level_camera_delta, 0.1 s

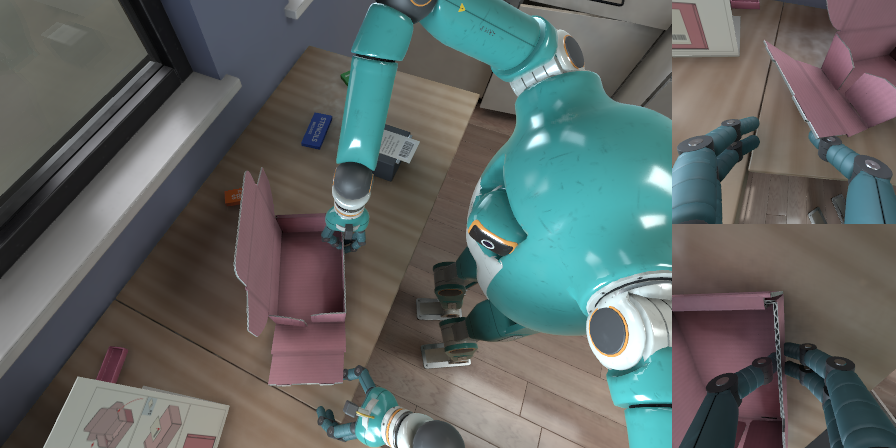R -16 780 360, -10 99 -9, 99 10 4, 0, tips 0 -8 144, 12 5 145, -12 5 145. L -36 776 43, -67 67 34, 39 -7 92, 54, tips 0 36 145, 12 -35 146, -12 -35 146. Base. Camera 824, -4 88 47, 100 4 0

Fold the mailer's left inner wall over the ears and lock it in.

R501508500500500499500t500527483i500478487m500479489 L502484510526483486499t500500500i500500500m500500500 B500500500
